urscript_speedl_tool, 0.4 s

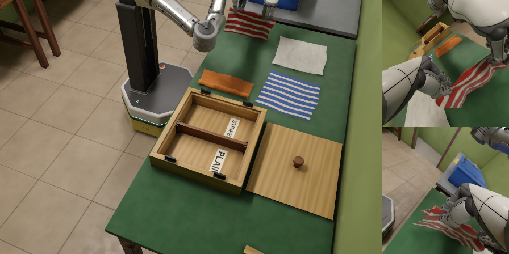R 249 924 1549, 0 100 0, 37 0 93, 2, tips 17 39 134, 25 52 135, 7 62 134, -11 54 132. L 395 924 1492, 0 100 0, 37 0 93, 0, tips 16 -38 136, 26 -53 135, 7 -53 136, -11 -52 132. Base. Camera 1064, 1 77 63, 100 -1 0

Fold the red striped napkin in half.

speedl(in_tool([-0.001, -0.059, 0.028, 0.00, 0.00, 0.00]), a=5) # right
rq_move(255) # right
set_thumb([0.000, 0.000, 0.000]) # right
set_index([0.000, 0.000, 0.000]) # right
set_middle([0.000, 0.000, 0.000]) # right
set_ring([0.000, 0.000, 0.000]) # right
speedl(in_tool([0.000, -0.061, 0.026, 0.00, 0.00, 0.00]), a=5) # left
rq_move(255) # left
set_thumb([0.000, 0.000, 0.000]) # left
set_index([0.000, 0.000, 0.000]) # left
set_middle([0.000, 0.000, 0.000]) # left
set_ring([0.000, 0.000, 0.000]) # left
set_base([0.000, 0.000, 0.000])
